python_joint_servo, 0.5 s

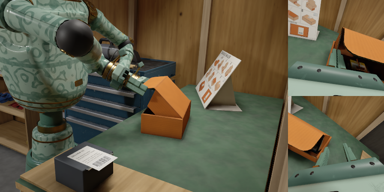R joints 84 20 -118 128 41 -116 114, 436 -41 194, 87 14 -46, 41 -74 54, 45. L joints 42 56 -95 120 -18 -90 140, 444 243 123, 97 4 -23, 5 -100 6, 2. Torso joints 400. Base. Camera 701 -908 450, -27 92 -29, 96 29 3
right.servo_j([1.471, 0.354, -2.068, 2.227, 0.719, -2.018, 1.989])
right.gripper.move(0.045)
left.servo_j([0.732, 0.971, -1.650, 2.101, -0.312, -1.571, 2.445])
left.gripper.move(0.002)
torso.move(0.400)
base.move(0.000, 0.000, 0.000)

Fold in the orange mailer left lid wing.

right.servo_j([1.652, 0.048, -1.942, 2.043, 1.245, -1.992, 1.487])
right.gripper.move(0.054)
left.servo_j([0.732, 0.972, -1.649, 2.100, -0.313, -1.567, 2.450])
left.gripper.move(0.000)
